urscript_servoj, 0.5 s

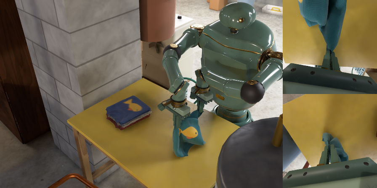R joints 109 -12 -98 45 -114 106 24, 591 70 180, 0 0 -100, -4 -100 0, 7. L joints 109 17 -103 122 115 -92 127, 366 24 121, 0 0 -100, -9 -100 0, 4. Torso joints 218. Base. Camera 1382 776 1098, -52 -63 -58, -75 66 -3
servoj([1.8953, -0.2021, -1.7025, 0.7769, -1.9966, 1.8530, 0.4230]) # right
rq_move(240) # right
servoj([1.8949, 0.2896, -1.8050, 2.1283, 2.0103, -1.6065, 2.2203]) # left
rq_move(246) # left
set_torso([0.218])
set_base([0.000, 0.000, 0.0000])

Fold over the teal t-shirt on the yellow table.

servoj([1.9604, -0.1157, -1.6859, 0.8412, -1.9923, 1.9148, 0.5695]) # right
rq_move(244) # right
servoj([2.0120, 0.3929, -1.7053, 2.1874, 2.2149, -1.7043, 2.0134]) # left
rq_move(255) # left
set_torso([0.216])
